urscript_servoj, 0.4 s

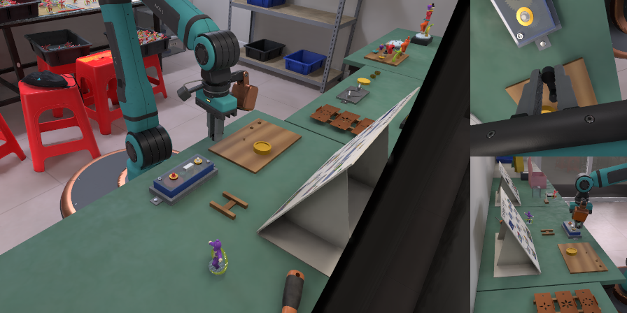R joints 30 -21 127 1 73 -90, 387 -183 92, 1 1 -100, -87 50 0, 17. Camera 668 -917 570, -24 79 -57, 94 33 6
servoj([0.5160, -0.3578, 2.2244, 0.0108, 1.2694, -1.5711])
rq_move(216)

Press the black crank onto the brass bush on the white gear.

servoj([0.6543, -0.3227, 2.2279, 0.0001, 1.2281, -1.9002])
rq_move(254)
